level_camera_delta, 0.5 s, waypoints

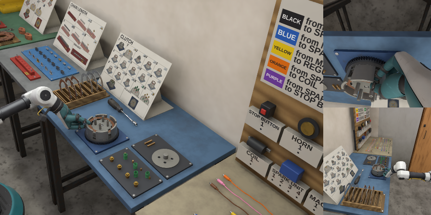R -252 923 1185, 99 15 2, -15 98 13, 0, tips 15 39 124, 17 52 125, 7 44 64, -10 43 57, -21 41 52. Base. Camera 1852, 4 57 82, 100 -7 0

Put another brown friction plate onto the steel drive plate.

R492498499500500500500t500499500i499503500m500500500r500500500l500500500 B500500500
